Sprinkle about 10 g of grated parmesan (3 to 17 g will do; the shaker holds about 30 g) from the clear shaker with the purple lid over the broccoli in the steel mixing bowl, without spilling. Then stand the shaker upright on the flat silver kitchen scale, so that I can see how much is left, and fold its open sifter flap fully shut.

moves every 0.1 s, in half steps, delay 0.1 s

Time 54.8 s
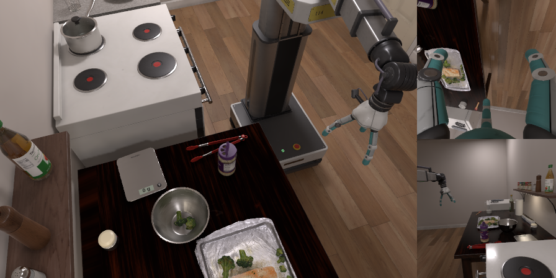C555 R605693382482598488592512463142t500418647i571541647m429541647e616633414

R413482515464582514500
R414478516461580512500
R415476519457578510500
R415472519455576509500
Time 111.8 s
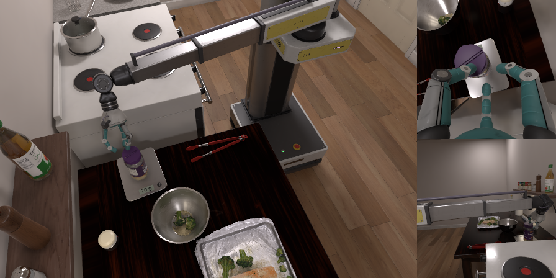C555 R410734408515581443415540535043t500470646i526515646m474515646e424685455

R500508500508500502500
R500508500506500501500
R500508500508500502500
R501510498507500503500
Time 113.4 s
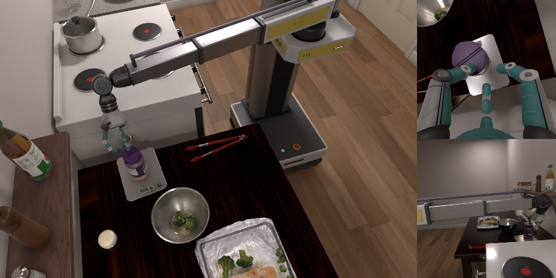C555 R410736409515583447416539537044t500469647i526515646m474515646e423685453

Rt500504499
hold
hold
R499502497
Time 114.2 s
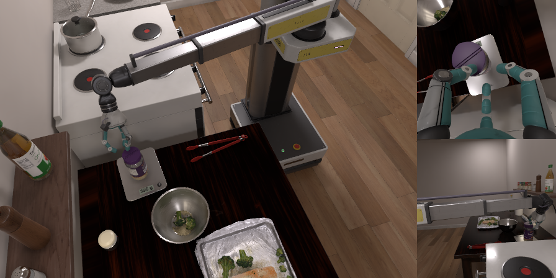C555 R410735408515584447415538537042t500473646i526515646m474515646e423683452

R500440500t500497500e500450504
R500442500e498452504
R500450500e501452498
R500464500e503460495
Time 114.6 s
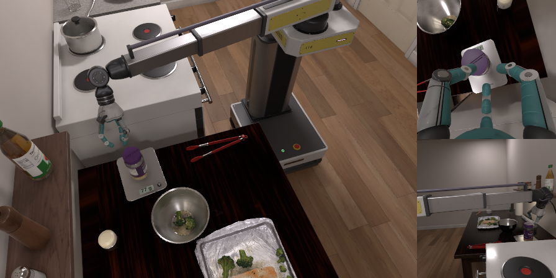C555 R410724408515583446415539537043t500471646i526515646m474515646e423673453

hold
hold
hold
hold
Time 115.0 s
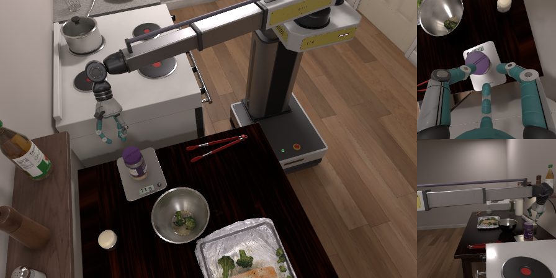C555 R410720408514584447415538537043t500470646i526515646m474515646e424668452

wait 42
R512504517504500506500t500496500i504502500m496502500
R523510536507500512500t500492500i507504500m493504500
R529516563515500525500t500489500i509506500m490506500
R525520581520500536500t500489500i510506500m490506500
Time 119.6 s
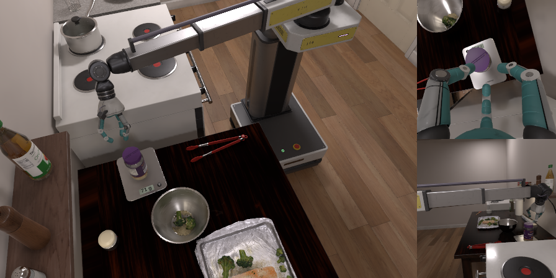C555 R411721411511585449414534538050t500467646i528516646m472516646e427668454

R515520594525500545500t500489500i511506500m490506500
R502514597527498549500t500489500i511506500m490506500
R488506594531494551500t500488500i511506500m489506500
R482498587532492549500t500488500i511506500m489506500
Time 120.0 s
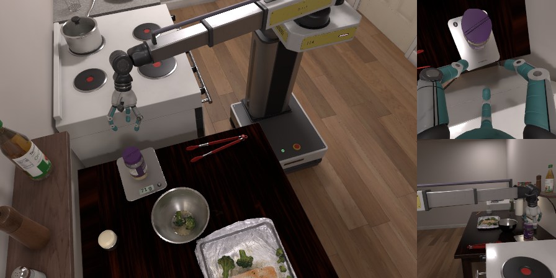C555 R414725429486592463409502540077t500453646i540523646m460523646e445668464

R482492569526494539500t500488500i510506500m489506500
R486490547519496529500t500489500i510506500m489506500
R492494525510496516500t500489500i510506500m490506500
Rt500488500i511506500m490506500
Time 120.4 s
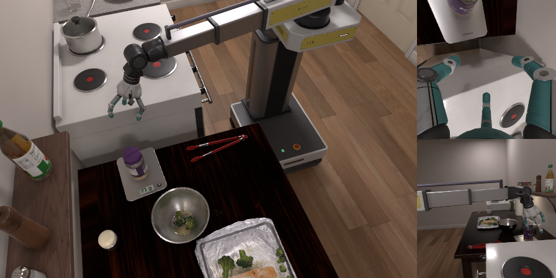C555 R410723444462590478411471534106t500438646i552530647m447530647e456668469

Ri511506500m490506500
Rt500491501i510506500m490506500
Rt500491500i509505500m491505500
hold
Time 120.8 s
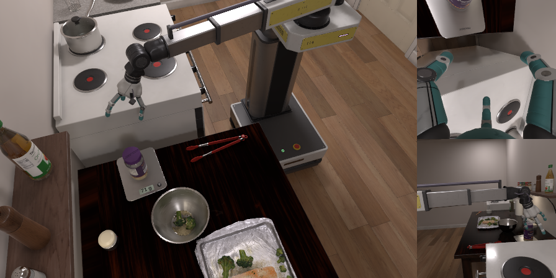C555 R409723445460589479411468532134t500426647i566538647m435538647e457668470

Rt500495500
Rt500498500
hold
hold
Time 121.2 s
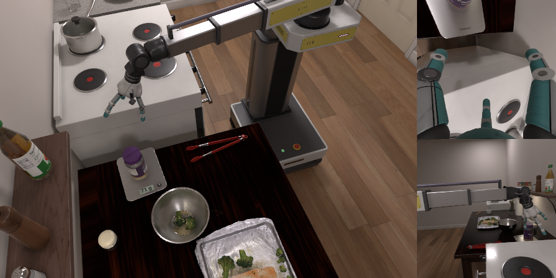C555 R409723445460589479411468532142t500418647i571541647m429541647e457668470

hold
hold
hold
hold
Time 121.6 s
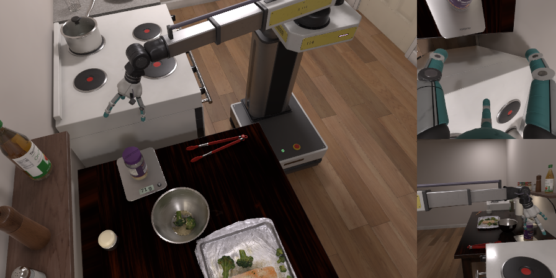C555 R409723445460589479411468532142t500418647i571541647m429541647e457668470

hold
hold
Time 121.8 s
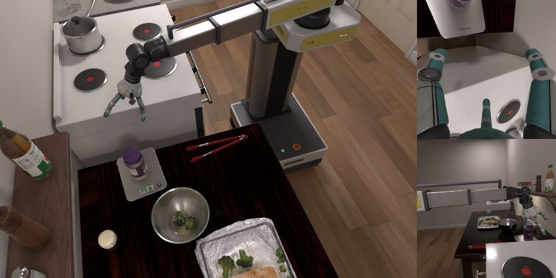C555 R409723445460589479411468532142t500418647i571541647m429541647e457668470

hold
hold
hold
hold
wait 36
done
